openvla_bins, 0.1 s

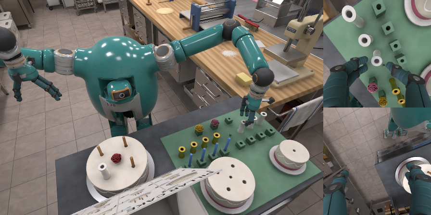R -478 -42 749, 3 71 71, 100 -7 4, 126, tips 0 -75 146, 12 74 147, -12 74 147. L 389 50 893, 3 70 71, -13 71 -69, 42, tips 0 30 146, 12 -29 147, -12 -29 147. Base. Camera 786, -2 -71 -71

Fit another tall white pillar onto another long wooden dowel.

128 128 128 128 128 128 255 128 128 128 128 128 128 128 128 128 128 131 131 128 128 128 78 128 126 128 128 130 128 128 130 128 128 128 128
